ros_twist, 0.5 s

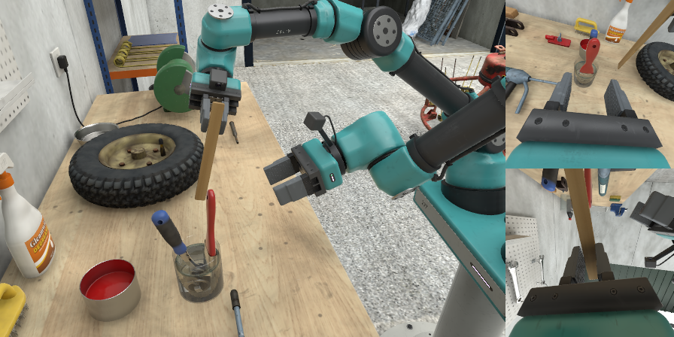R 764 72 310, 5 92 -38, -97 -5 -25, 21. L 657 159 223, 93 14 -34, 15 -99 1, 55. Camera 733 700 592, -5 -85 -52, -100 8 -3

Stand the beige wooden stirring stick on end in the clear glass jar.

right_twist: {linear: {x: 0.090, y: 0.066, z: -0.022}, angular: {x: 0.27, y: 0.42, z: -0.43}}
right_gripper: {position: 0.001}
left_twist: {linear: {x: 0.000, y: 0.000, z: 0.000}, angular: {x: 0.00, y: 0.00, z: 0.00}}
left_gripper: {position: 0.055}
